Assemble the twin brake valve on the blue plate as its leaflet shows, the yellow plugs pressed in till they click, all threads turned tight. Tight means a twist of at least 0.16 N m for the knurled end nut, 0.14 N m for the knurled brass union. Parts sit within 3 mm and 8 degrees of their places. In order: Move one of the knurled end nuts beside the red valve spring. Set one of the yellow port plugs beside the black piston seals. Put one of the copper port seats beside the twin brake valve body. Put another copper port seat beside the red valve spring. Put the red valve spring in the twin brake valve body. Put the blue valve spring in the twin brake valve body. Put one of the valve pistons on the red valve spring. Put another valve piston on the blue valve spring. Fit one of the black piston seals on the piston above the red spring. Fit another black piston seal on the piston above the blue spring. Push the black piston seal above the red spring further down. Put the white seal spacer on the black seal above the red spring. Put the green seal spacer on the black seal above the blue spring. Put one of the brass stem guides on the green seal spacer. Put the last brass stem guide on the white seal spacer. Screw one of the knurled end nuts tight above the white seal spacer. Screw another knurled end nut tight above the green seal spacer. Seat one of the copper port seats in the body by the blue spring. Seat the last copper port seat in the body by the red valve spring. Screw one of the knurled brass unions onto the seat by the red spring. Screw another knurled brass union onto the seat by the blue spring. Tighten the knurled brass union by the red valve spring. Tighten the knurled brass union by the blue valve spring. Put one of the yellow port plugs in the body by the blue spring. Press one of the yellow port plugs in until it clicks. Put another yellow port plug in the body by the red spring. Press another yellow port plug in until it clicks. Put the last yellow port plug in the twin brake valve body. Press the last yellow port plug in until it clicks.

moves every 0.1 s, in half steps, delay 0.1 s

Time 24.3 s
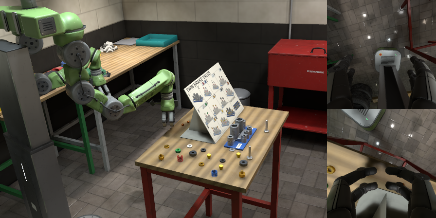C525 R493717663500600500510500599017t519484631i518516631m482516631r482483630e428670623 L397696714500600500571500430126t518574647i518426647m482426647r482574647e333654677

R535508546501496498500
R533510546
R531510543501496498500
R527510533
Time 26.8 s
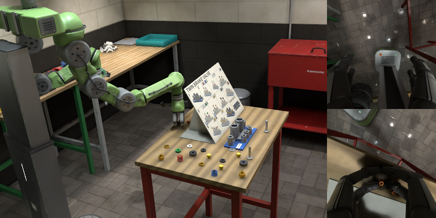C525 R504726678500600500507500600000t519492631i518507631m482511631r482487631e441666634 L397696714500600500571500430126t518574647i518426647m482426647r482574647e333654677

R498494499t500500498i500497498m500495498r500505498
R498472499
R499444497t500502498i500496497m500494497r500506497
R499414497t500501499i500498498m500495497r500504497
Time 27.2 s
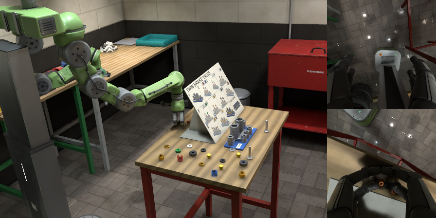C525 R505724678500600500507500600000t519492630i518505630m482511631r482487631e441665634 L398696714500600500571500430126t518574647i518426647m482426647r482574647e333654677

R497394497i500498499r500504498
R492386493500498500500
R488390481499496502500
R474414455499492502500
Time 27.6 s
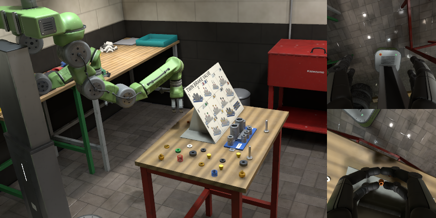C525 R504704677501600501506499600000t519492630i518505630m482511631r482487631e442660634 L397696714500600500571500430126t518574647i518426647m482426647r482574647e333654677

R458440426497488501500
R446468407497484501500
R443488399499482502500
R451500393499482502500
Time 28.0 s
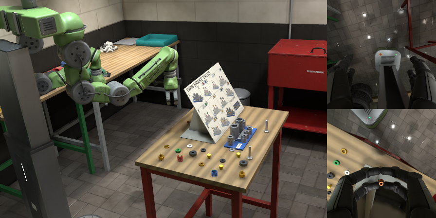C525 R496690663501600501498499600000t519492630i518505630m482511631r482487631e434655626 L398696714500600500571500430126t518574647i518426647m482426647r482574647e333654677

R464502392497480501500
R496502392497474501500
R527502395497470501500
R558504408497472501500
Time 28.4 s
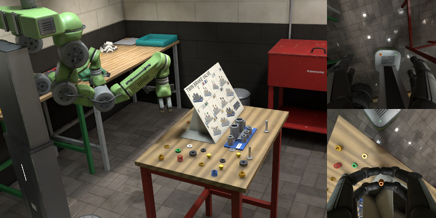C525 R490690641501600501482499598000t519492630i518505630m482511631r482487631e422655614 L397696714500600500571500430126t518574647i518426647m482426647r482574647e333654677

R581502423497472501500
R592502431497472501500
R596500434498474499500
R595498436499474497500
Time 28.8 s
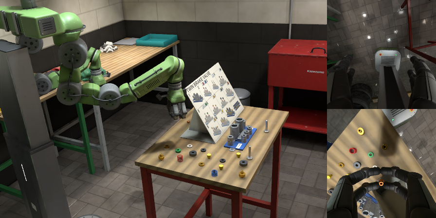C525 R505691623499600501462499592000t519492630i518505630m482511631r482487631e433652612 L397696714500600500571500430126t518574647i518426647m482426647r482574647e333654677

R595498436499474497500
R594500438499474497500
R594506440499474496500
R585530445499476496500
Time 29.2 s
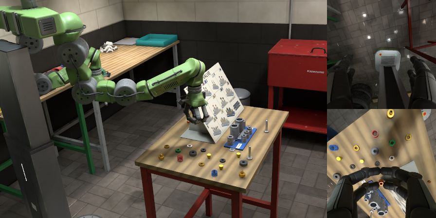C525 R526691610498600500445499583000t519492630i518505630m482511631r482487631e452646608 L398696714500600500571500430126t518574647i518426647m482426647r482574647e333654677

R572556453499480497500
R544584471499488497500
R520600486
R503602497
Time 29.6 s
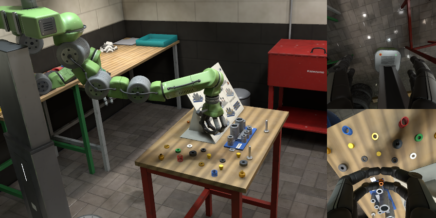C525 R541702600498600500433499574000t519492630i518505630m482511631r482487631e465644604 L398696714500600500571500430126t518574647i518426647m482426647r482574647e333654677

R498588499501500496500
R497564501
R497540501
R497524501
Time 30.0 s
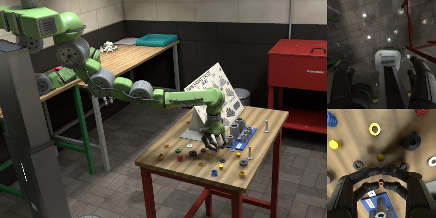C525 R542721599499600500433499574000t519492630i518505630m482511631r482487631e466649603 L397696714500600500571500430126t518574647i518426647m482426647r482574647e333654677

R497516501499500497500
R497510501
R496508501
hold
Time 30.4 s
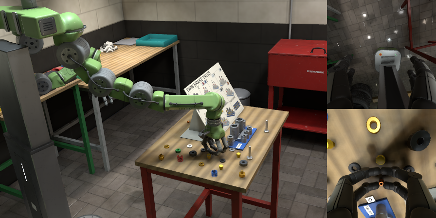C525 R542726599500600500433500574000t519492630i518505630m482511631r482487631e466650603 L398696714500600500571500430126t518574647i518426647m482426647r482574647e333654677

R498500499m500496498
Rt500499500i500502499m500498498r500502498
Rt500494500i500508500m500503499r500498499
Rt500491501i500512500m500506499r500496499
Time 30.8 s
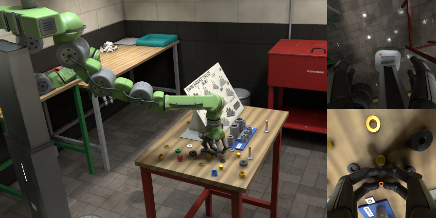C525 R542726599500600500433500574000t519492630i518505630m482511631r482487631e466650603 L398696714500600500571500430126t518574647i518426647m482426647r482574647e333654677

R496498501i500510501m500507500r500495500
hold
hold
hold
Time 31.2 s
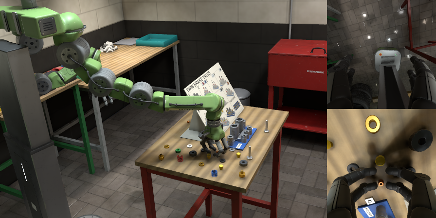C525 R542727600500600500433500574018t519483631i518517630m482517630r482483630e466650603 L398696714500600500571500430126t518574647i518426647m482426647r482574647e333654677

hold
hold
R488474504500498500500t500501500i500499500m500498500r500502500
R474452512500496500500
R444452527500492500500r500501500
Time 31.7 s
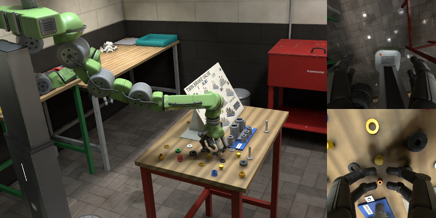C525 R541723600500600500432500574018t519483631i518517630m482517630r482483631e465651604 L398696714500600500571500430126t518574647i518426647m482426647r482574647e333654677

R413466541500488500500
R395480550500484500500
R392490553501484503500
R392496553501484503500
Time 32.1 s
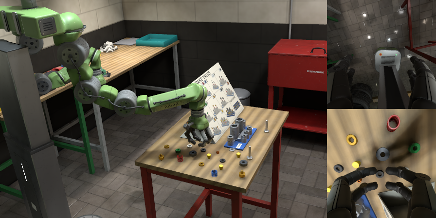C525 R523717609501600500426501567017t519483631i518516630m482516630r482484631e448659607 L397696714500600500571500430126t518574647i518426647m482426647r482574647e333654677

R395498552501484503500
R395498552501484503500
R394498554499482502500
R394498558499482502500
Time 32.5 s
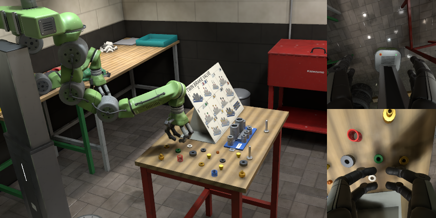C525 R501716620501600500418501558017t519483631i518516630m482516630r482484631e427666610 L398696714500600500571500430126t518574647i518426647m482426647r482574647e333654677

R401496563501482503500
R429496581501480503500
R461496597501478503500
R504498603501478503500
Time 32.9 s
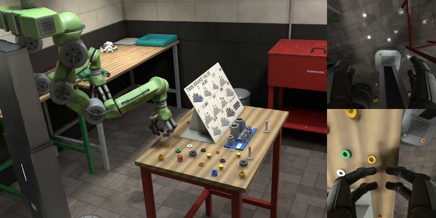C525 R484715636501600500411501545017t519483631i518516630m482516630r482484631e412667610 L397696714500600500571500430126t518574647i518426647m482426647r482574647e333654677

R540498601501480503500
R561496598501482503500
R568494596502482501500
R568494594503484499500
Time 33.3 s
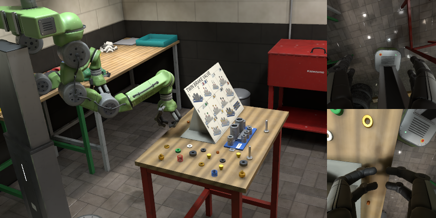C525 R493715657499600499405500532017t519483631i518516630m482516630r482484631e424665619 L398696714500600500571500430126t518574647i518426647m482426647r482574647e333654677

R569494592503484499500
R567494592503484499500
R568498590501484498500
R560514581501486496500
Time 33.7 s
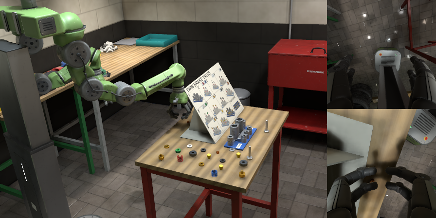C525 R508715677499600499402499521017t519483631i518516630m482516630r482484631e442658633 L397696714500600500571500430126t518574647i518426647m482426647r482574647e333654677

R549526566503488497500
R526530539
R511524517
R499516502
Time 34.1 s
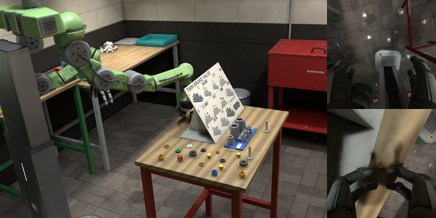C525 R517720689499600499401499514017t519483631i518516630m482516630r482484631e454649644 L398696714500600500571500430126t518574647i518426647m482426647r482574647e333654677

hold
hold
hold
hold
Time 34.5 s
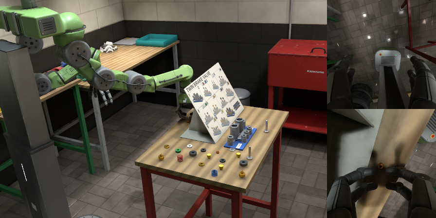C525 R517722689500600500401500514017t519483631i518516630m482516630r482484631e454649644 L397696714500600500571500430126t518574647i518426647m482426647r482574647e333654677

R499512497500498500500
R497522497t500503499i500498500m500497500r500503500
R495522496t500505499i500496500m500495500r500505500
R497514497t500504500i500495500r500505500
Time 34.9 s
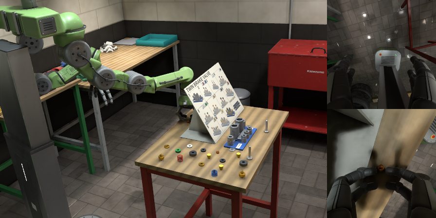C525 R517725689500600500401500513014t519485630i518515630m482515630r482485631e455650644 L398696714500600500571500430126t518574647i518426647m482426647r482574647e333654677

Rt500503500i500495500m500495500r500505500
R498500499t500503500i500495500m500495500r500505500
Rt500499500i500501500m500495500r500505500
Rm500495500r500505500
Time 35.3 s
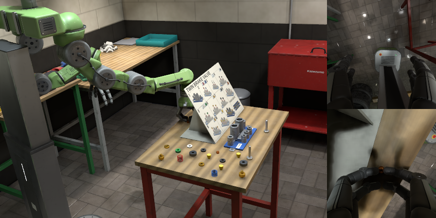C525 R517726689500600500401500513008t519488631i518512631m482509631r482491631e455650644 L397696714500600500571500430126t518574647i518426647m482426647r482574647e333654677

Rt500501499i500497499m500499499r500501499
Rt500504498i500493497m500496497r500504497
Rt500502500i500499500m500497500r500503500
Rt500502499i500498499m500497499r500503499
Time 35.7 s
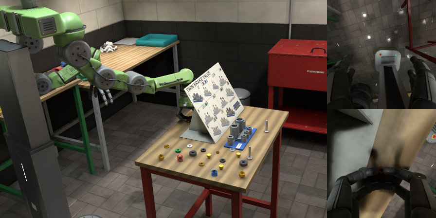C525 R517727689500600500401500513008t519488631i518511631m482506630r482493630e455650644 L398696714500600500571500430126t518574647i518426647m482426647r482574647e333654677

Rt500504498i500494497m500494497r500506497
hold
Rt500505497i500493496m500493496r500507496
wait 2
R494470494
R487446483500498500500
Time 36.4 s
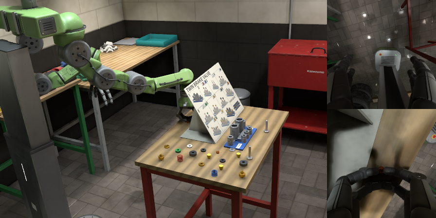C525 R517726688500600500401500513008t519488631i518512631m482506630r482494630e455650644 L397696714500600500571500430126t518574647i518426647m482426647r482574647e333654677

R467442454500492500500
R443454427500486500500
R430472411500484500500
R425488406499482502500
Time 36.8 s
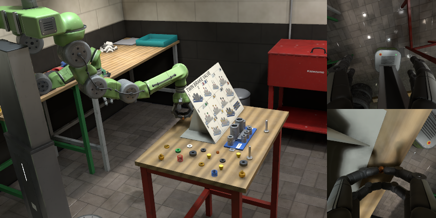C525 R508715678501600501400501506008t519488631i518512631m482506630r482494630e446656636 L398696714500600500571500430126t518574647i518426647m482426647r482574647e333654677

R425498401497482501500
R427502402497480501500
R426502404497480501500
R427500402499482502500
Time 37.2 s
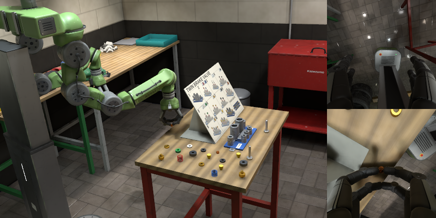C525 R493715657501600501400501493008t519488631i518512631m482506630r482494630e428664621 L397696714500600500571500430126t518574647i518426647m482426647r482574647e333654677

R438500395499480502500
R455502388497478503500
R482502383497478501500
R508500382497478501500
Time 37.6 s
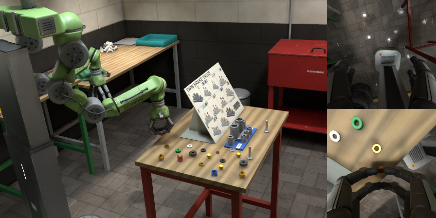C525 R481715634500600501402501478008t519488631i518512631m482506630r482494630e411666610 L397696714500600500571500430126t518574647i518426647m482426647r482574647e333654677

R534500387497480501500
R553500394497480501500
R563500395498480499500e554478492 Le500502500
R567500396498480499500
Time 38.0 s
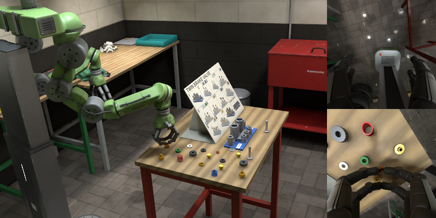C525 R489716611500600501407500463008t519488631i518512631m482506630r482494630e412664608 L397696714500600500571500430126t518574647i518426647m482426647r482574647e333654677

R565500396498482499500
R562504397499482497500
R556514407499484497500
R546528423498486499500
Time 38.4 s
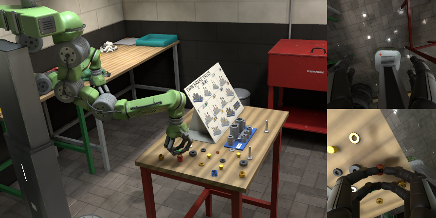C525 R503717589500600501413500451008t519488631i518512631m482506630r482494630e426660603 L398696714500600500571500430126t518574647i518426647m482426647r482574647e333654677

R528532452499490497500
R511528481
R501522496
R498514499
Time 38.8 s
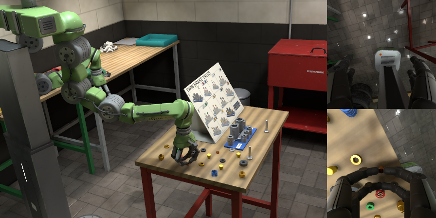C525 R509724581500600501415500447008t519488631i518512631m482506630r482494630e434660599 L398696714500600500571500430126t518574647i518426647m482426647r482574647e333654677

R496510499498500499500
R498506499
R498504499
R498502499t500504498i500495497m500495497r500505497
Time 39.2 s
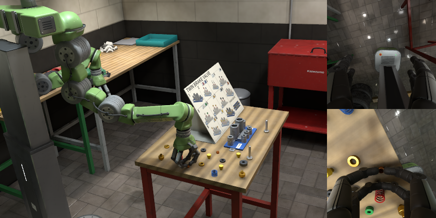C525 R508726581500600500415500447008t519488631i518512631m482506630r482494630e434661599 L398696714500600500571500430126t518574647i518426647m482426647r482574647e333654677

Rt500501499i500498499m500498499r500502499
R497498501t500499500i500501500m500501500r500499500
Rt500498500m500501500r500499500
Rt500497500i500503500m500502500r500498500
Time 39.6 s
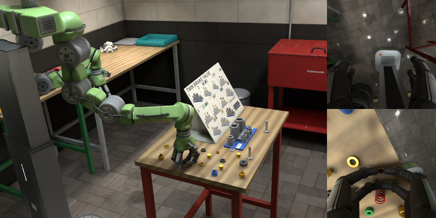C525 R509727581500600500415500447008t519488631i518512631m482507631r482493631e434661599 L398696714500600500571500430126t518574647i518426647m482426647r482574647e333654677

Rt500494500i500507500m500510500r500491500
Rt500496500i500506500m500510500r500490500
Ri500503500
hold
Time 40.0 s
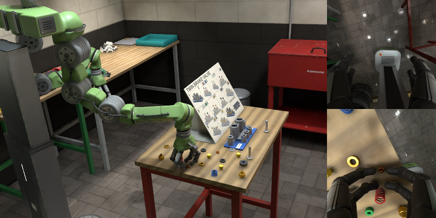C525 R509727581500600500415500447020t519482631i518518631m482515631r482485631e434661599 L398696714500600500571500430126t518574647i518426647m482426647r482574647e333654677

hold
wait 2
R497476509500502500500 L498500499500492500500
R495456521500504500500 L498500499500482500500
R492458533500508500500 L496498501501476498500
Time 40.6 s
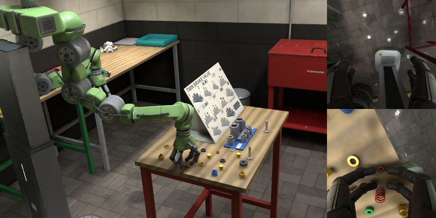C525 R508725581500600500415500447020t519482631i518518631m482517631r482482631e433661599 L398696714500600500573500431126t518574647i518426647m482426647r482574647e333654677

R490472545500512500500 L496498501501474498500
R488480557500514500500 L496498501500472500500
R485482567500516500500 L498500499500470500500
R476484579502520501500 L498500499500468500500
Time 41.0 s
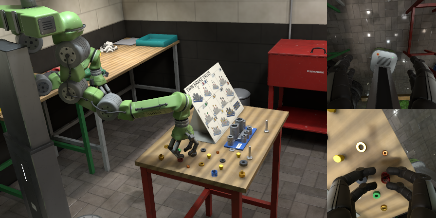C525 R507718591500600499411500454020t519482631i518518631m482517631r482482631e431660603 L397696714500600500584500446126t518574647i518426647m482426647r482574647e333655677

R474480584502522501500 L497500501500466500500
R475482570500520500500 L497498501500464500500
R478486556500516500500 L496500499500462500500
R475486557502516501500 L496500499500460500500
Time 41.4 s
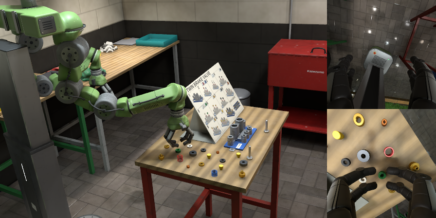C525 R503714607500600499405500468020t519482631i518518631m482517631r482482631e426661607 L398696714500600500595500470126t518574647i518426647m482426647r482574647e334657677

R470484568502518501500 L498498499500458500500
R460480581502522501500 L498498499500458500500
R456478588502526501500 L498500499501458498500
R458478576500524500500 L498500499501458498500
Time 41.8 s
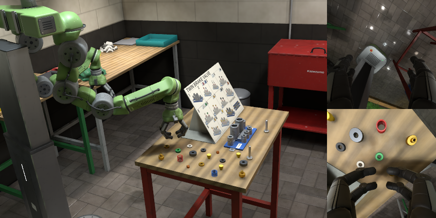C525 R497711622500600500402500482020t519482631i518518631m482517631r482482631e421662610 L398696714500600500600500500126t518574647i518426647m482426647r482574647e334658678

R463482561500520500500 L498498499500458500500
R467486550502516501500 L496498499500458500500
R466486549502516501500 L498500499500458500500
R456482563502522501500 L498500499500458500500
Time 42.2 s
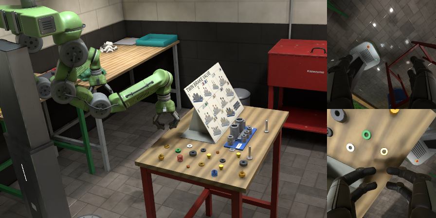C525 R489707637501600499400501497020t519482631i518518631m482517631r482482631e417662612 L397696714500600500595500532126t518574647i518426647m482426647r482574647e335660678

R447478577502526501500 L498498499500460500500
R449478571502524501500 L498500499498462499500
R456482557500522500500 L498500499498462499500
R462484546499518502500 L498498499500462500500
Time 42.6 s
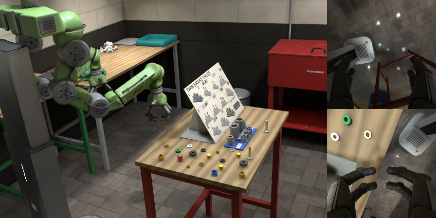C525 R479703651501600500401501515020t519482631i518518631m482517631r482482631e415662614 L398696714500600500581500559126t518574647i518426647m482426647r482574647e335661678

R458484540501518503500 L498498499500464500500
R436482537502522501500 L499500497500466500500
R411478534502526501500 L499500497500468500500
R405476522502526501500 L496498499500472500500
